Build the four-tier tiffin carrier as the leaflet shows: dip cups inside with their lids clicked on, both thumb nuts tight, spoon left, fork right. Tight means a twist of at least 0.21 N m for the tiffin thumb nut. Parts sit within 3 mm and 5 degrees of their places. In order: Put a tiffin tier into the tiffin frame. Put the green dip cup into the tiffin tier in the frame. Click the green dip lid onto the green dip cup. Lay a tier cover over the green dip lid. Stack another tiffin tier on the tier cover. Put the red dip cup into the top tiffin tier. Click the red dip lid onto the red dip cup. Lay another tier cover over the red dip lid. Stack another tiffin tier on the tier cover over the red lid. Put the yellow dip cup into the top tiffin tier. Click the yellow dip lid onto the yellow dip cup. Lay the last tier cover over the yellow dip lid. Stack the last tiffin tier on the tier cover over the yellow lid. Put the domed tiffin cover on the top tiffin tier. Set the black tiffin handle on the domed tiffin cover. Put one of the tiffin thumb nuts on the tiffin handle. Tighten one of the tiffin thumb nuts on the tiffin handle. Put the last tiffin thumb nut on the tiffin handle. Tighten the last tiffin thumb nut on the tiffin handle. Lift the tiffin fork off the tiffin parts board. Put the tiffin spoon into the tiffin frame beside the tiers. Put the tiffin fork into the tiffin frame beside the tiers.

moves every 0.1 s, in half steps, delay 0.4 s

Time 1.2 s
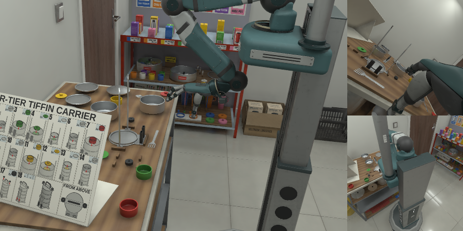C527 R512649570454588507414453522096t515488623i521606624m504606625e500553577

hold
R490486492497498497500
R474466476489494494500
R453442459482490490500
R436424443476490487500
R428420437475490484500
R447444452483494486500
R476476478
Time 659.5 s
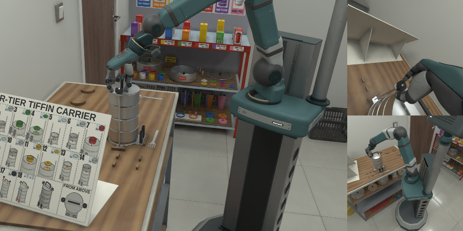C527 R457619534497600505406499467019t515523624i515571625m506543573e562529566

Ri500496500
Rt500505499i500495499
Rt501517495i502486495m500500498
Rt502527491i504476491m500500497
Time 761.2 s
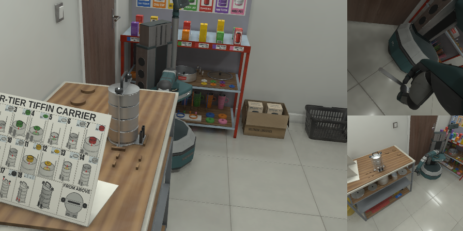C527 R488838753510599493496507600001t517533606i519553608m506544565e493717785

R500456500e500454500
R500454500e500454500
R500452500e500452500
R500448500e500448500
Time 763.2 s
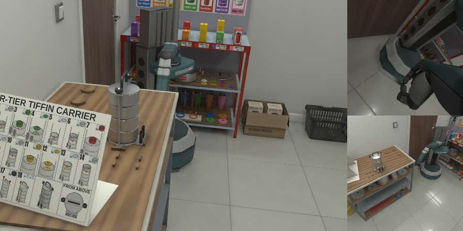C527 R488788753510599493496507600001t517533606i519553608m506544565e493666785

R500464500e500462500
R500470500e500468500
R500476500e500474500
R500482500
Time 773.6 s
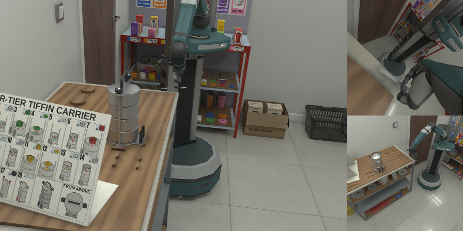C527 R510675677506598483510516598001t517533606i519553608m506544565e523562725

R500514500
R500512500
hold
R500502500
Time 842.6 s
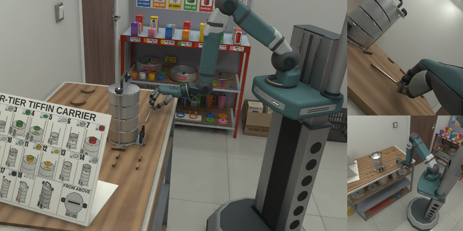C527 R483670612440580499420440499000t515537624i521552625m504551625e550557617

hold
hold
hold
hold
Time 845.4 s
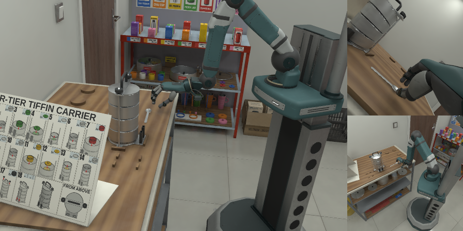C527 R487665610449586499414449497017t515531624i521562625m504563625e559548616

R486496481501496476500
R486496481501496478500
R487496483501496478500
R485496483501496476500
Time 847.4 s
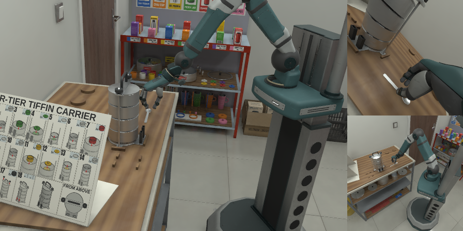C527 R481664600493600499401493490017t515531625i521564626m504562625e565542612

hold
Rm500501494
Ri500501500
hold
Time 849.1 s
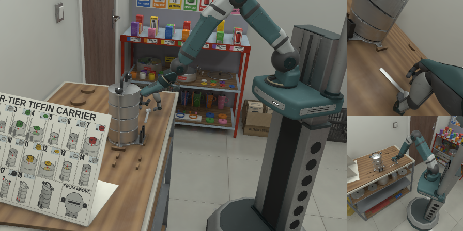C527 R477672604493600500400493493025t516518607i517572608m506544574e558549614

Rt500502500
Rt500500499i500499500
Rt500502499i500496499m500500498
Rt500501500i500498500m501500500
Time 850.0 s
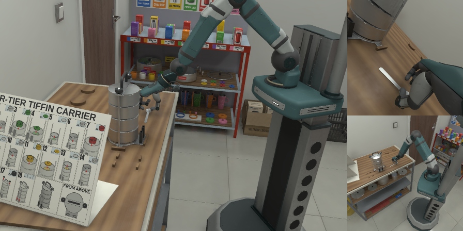C527 R477672605493600500400493493014t517525606i517565607m506543573e558549614

R500532500
R498526500
R500514500
hold
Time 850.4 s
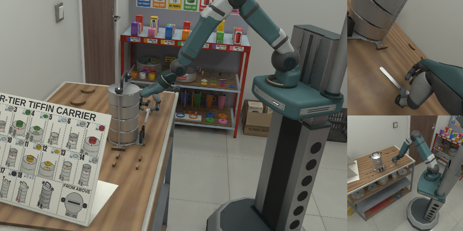C527 R477675605494600500400493493014t517526606i518567607m506543574e556550614

R500504500t500504501i500495501
Ri500495500
Ri500495500
Rt501503501i501495500
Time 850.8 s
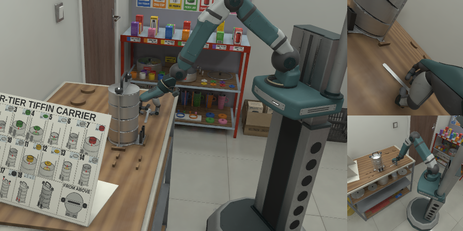C527 R477678605493600500400493493014t517527605i518567607m506543574e554552614

Ri501495500
Rt501502500i501495500
Rt500503500i500495500
Rt500504500i500495500
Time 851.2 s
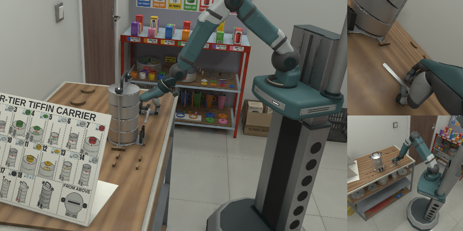C527 R477678605493600500400493493008t517529606i518562608m506543574e554552614

Ri500495500
Rt500504501i501495500
Rt500500499i500499499
Rt501502498i501497497m500500497
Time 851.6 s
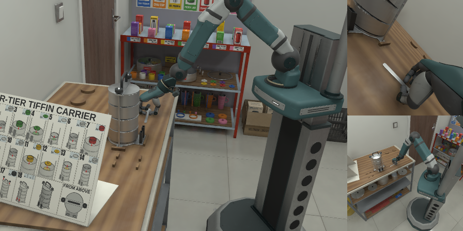C527 R477678605493600500400493493001t518533606i519556608m506543574e554552614

hold
Rt501503499i501496498m500500497
Rt500503500m500500497
hold
Ri500496499m500500497
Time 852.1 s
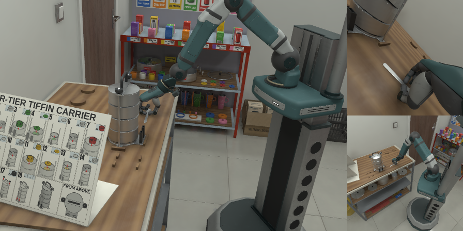C527 R477678605493600500400493493000t518534606i519554608m506543574e554552614

R500502500
R500496500m500500497
R500488500
R500478500
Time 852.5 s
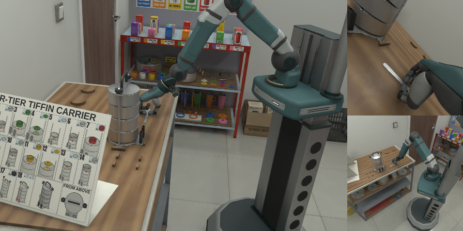C527 R477678605493600500400493493000t518535606i519554608m506544569e554552614

R500474500t500504498i501496498m500501498
R500482500
hold
hold
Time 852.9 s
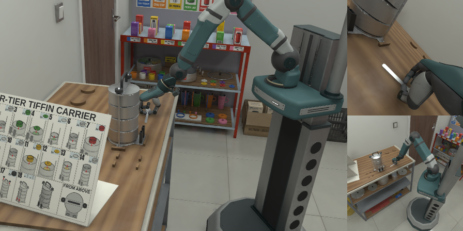C527 R477677604493600500400493493000t518534607i519553608m507544566e556551614

hold
hold
hold
hold
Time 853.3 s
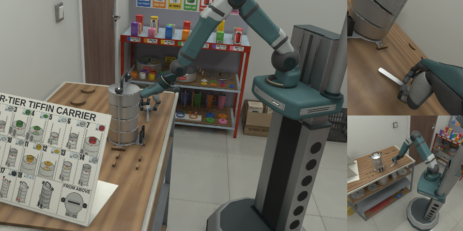C527 R477674604493600500400493493000t518534607i519553608m507545564e557549614

R502480492500498500500
R505460485502494502500
R506458483503492503500t501505497i500497499
R505468487505490505500
R501476488507488506500
R500480490507488508500
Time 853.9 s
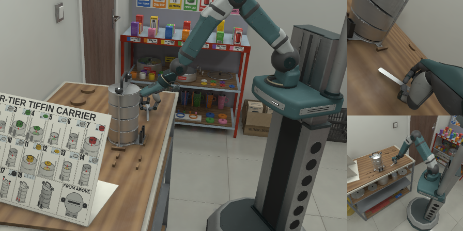C527 R477670603493600500401493492000t518534607i519553608m507545564e560547613

R502484492507490508500
R503486495507490508500
R501486494509490508500
R502488492509488508500
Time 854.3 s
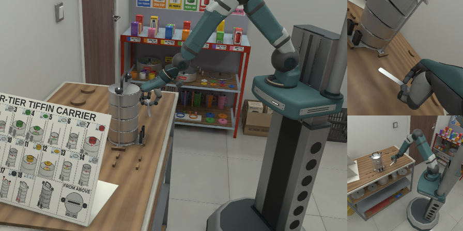C527 R477664601489599503402490485000t518534607i519553608m507545564e563544613

R502490492509490506500
R501490494507490506500
R501490494509490508500
R503490495509490508500
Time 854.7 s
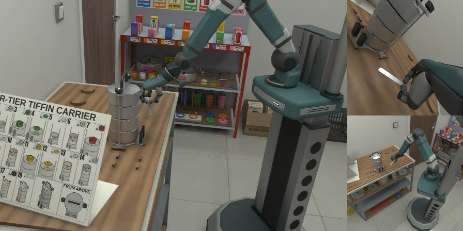C527 R477661600482598508404485476000t518534607i519553608m507545564e565542612

R503490495509490508500
R501490494509490508500
R501492494509490508500
R501492496509492508500
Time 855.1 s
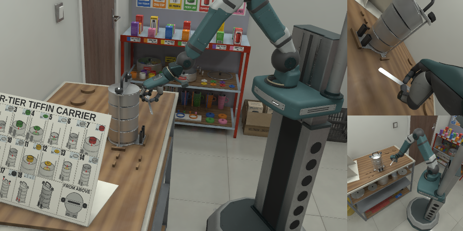C527 R478659599477597512407482469000t518534607i519553608m507545564e566542612

R501492496509492508500
R501492496509492508500
R503492495509490508500
R503492495509490508500i500498500
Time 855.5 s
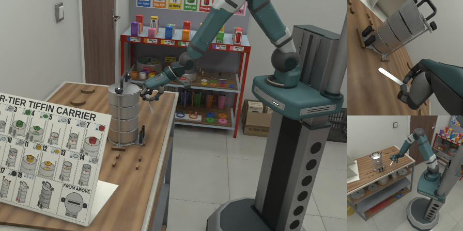C527 R478657598470594517411479460000t518534607i519553608m507545564e568541611

R503494495509492508500
R501494496509492508500
R501494496509492508500
R501492496510492508500
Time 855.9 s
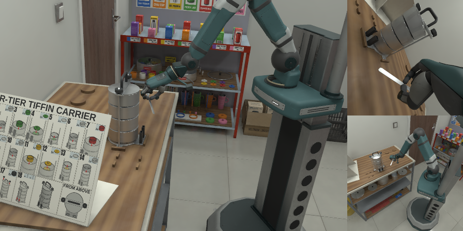C527 R478656597464591520414476454000t518534607i519553608m507545564e568540611

R503492495510492508500
R503494495510492508500
R501494496509492508500
R501494496509492508500
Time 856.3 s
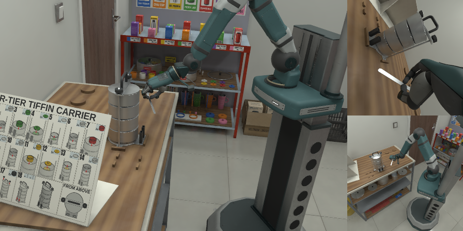C527 R478654596458588523419475448000t518535606i519553609m507545564e569540610

R501494496510492508500
R503494497510492508500
R501494496510492508500
R501494494509492508500
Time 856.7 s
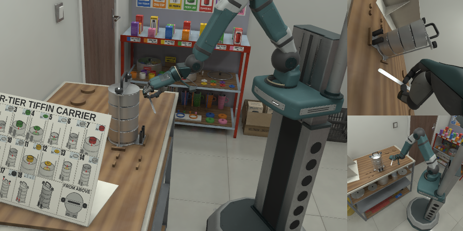C527 R478653596451583526424474441000t518535606i519553609m507545564e569539610

R503496495508492510500
R503496497510494510500
R501496496510494508500
R501494496510494508500
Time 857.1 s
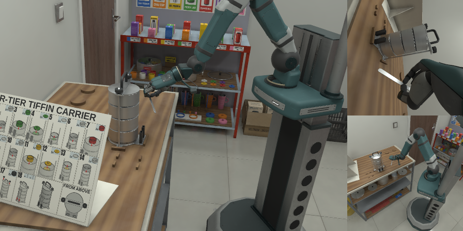C527 R478651595445578529429474435000t518535606i519553609m507545564e570539609

R503496497510494508500
R503496497510494508500
R503496497510494508500
R501494496510494510500
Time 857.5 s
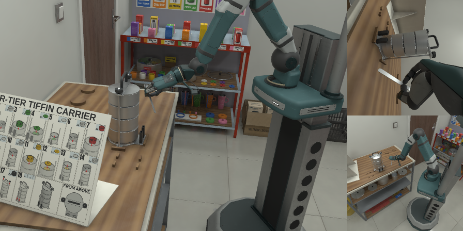C527 R478650594438572531434474430000t518535606i519553609m507545564e569540609

R501496496510494510500
R501496496510494508500
R503496497510494508500
R503496495510494510500i501496498
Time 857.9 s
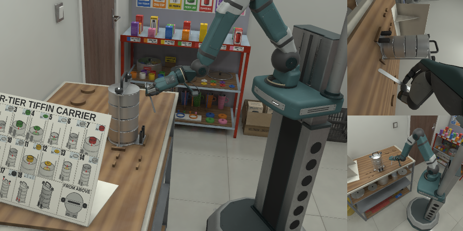C527 R478648593432565534439475424000t518535606i519553609m507545564e569540608

R503496495510494510500
R501496496510494508500
R501496496510494508500
R501496496510494510500
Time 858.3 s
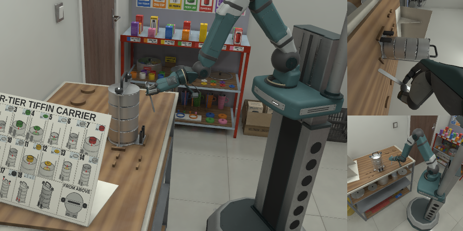C527 R479648593427558535444477421000t518535606i519553609m507545564e569540607

R501496496510496510500
R503498497510496508500
R503498497510496508500
R501496496510496510500
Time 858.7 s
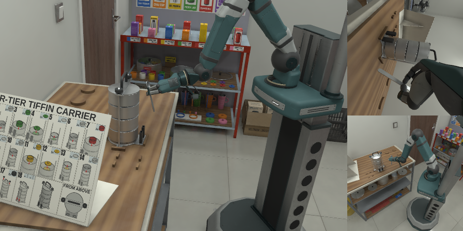C527 R479646592421549536449480416000t518535606i519553609m507545564e567541606

R501496494510496510500
R503496495512496511500
R503498495512496511500
R501498494510496510500
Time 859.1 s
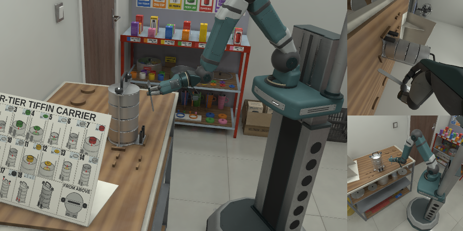C527 R479645591417541537453483413000t518535606i519553609m507545564e566543605

R501498494510496508500
R501496496510496510500
R503496497510496510500
R501498494510496510500
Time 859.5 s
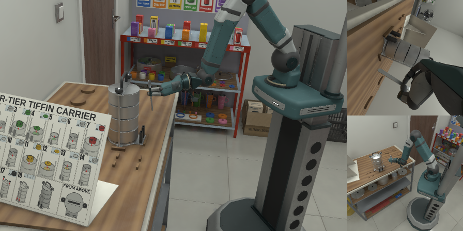C527 R479645590413533537457486411000t518535606i519553609m507545564e565544605

R502498492510496510500
R502498492512496511500
R504498491510496508500
R505498487509496508500
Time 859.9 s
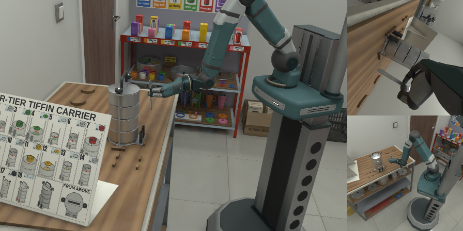C527 R479643589410524537460490409000t518535606i519553609m507545564e563545604

hold
hold
hold
hold
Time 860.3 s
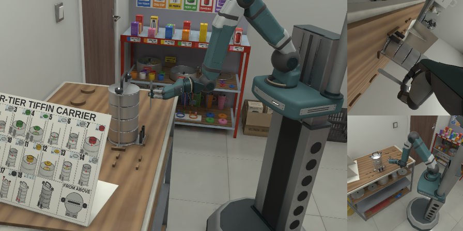C527 R480643587408516536463494407000t518535606i519553609m507545564e562547602

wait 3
R507500479503496505500
R513502458505490507500
R517504440505486507500
R518502434503486507500
R518500434503486507500
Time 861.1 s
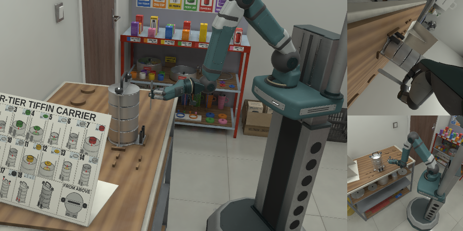C527 R480643586408514535464495407000t518535606i519553609m507545564e561548602

R521500433503486505500
R521502431503486505500
R521502431503484505500
R523504431501486506500
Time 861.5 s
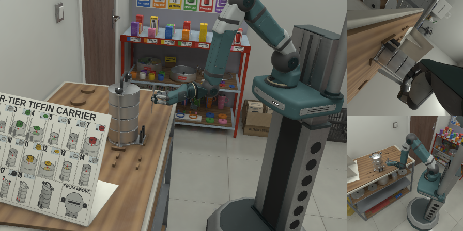C527 R483643575404508528472496404000t518535606i519553609m507545564e561550596

R523502433501486506500
R522502437501486506500
R518504447503488507500
R511502466
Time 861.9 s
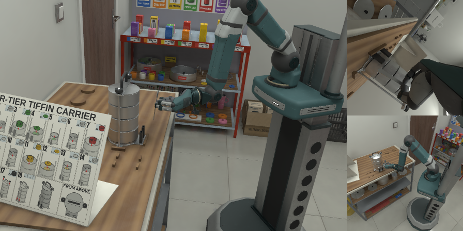C527 R487643562402504518482497402000t518535606i519553609m507545564e562551590

R505500485
hold
hold
hold
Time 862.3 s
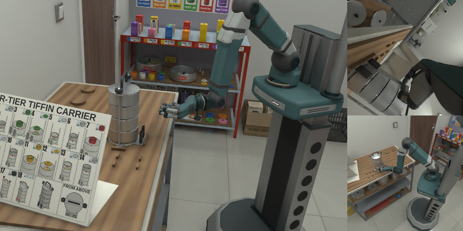C527 R491643549400500509491497400000t518535606i519553609m507545564e562554584

hold
hold
R488500497498500498500
R478500495497502495500
R473500494495502493500
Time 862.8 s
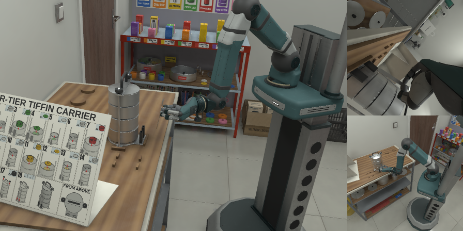C527 R492643547400499508492497400000t518535606i519553609m507545564e563554583

R473500494496502491500
R473500494498502491500
R473498494498502491500
R473498494498502491500
R473498492497502493500
